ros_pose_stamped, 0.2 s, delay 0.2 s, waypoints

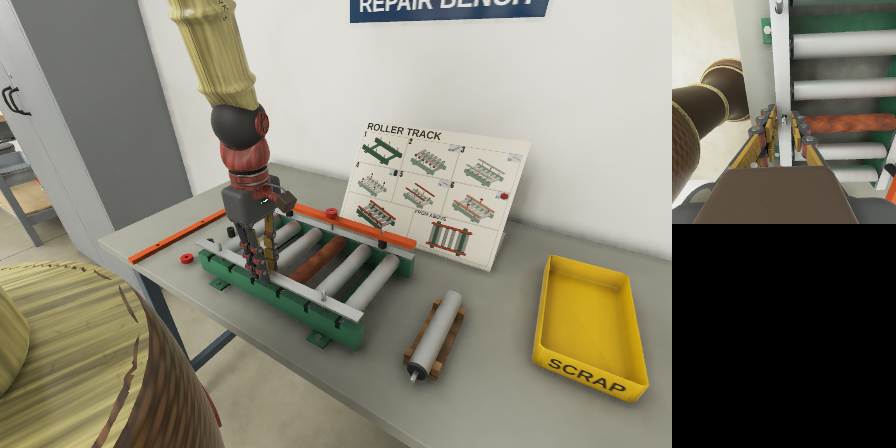R 401 197 99, 0 0 -100, 97 24 0, 22. Camera 174 -271 498, 56 64 -52, 74 -67 -3
pose: {position: {x: 0.4005, y: 0.1971, z: 0.0989}, orientation: {x: -0.617, y: -0.787, z: 0.000, w: 0.001}}
gripper: {position: 0.0216}

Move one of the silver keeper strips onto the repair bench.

pose: {position: {x: 0.4007, y: 0.1974, z: 0.1436}, orientation: {x: -0.616, y: -0.787, z: 0.000, w: 0.001}}
gripper: {position: 0.0139}
